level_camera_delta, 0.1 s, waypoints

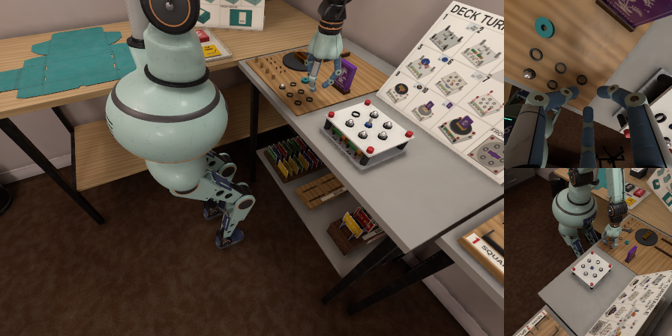R 205 402 673, 0 100 -1, 47 -1 -88, 33, tips 0 -24 146, 21 12 146, -21 13 146. Base. Camera 1278, 1 77 64, 100 -2 0

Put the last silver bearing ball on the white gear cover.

R448514547500501500501t500500500i500500499m500500500 B500500500
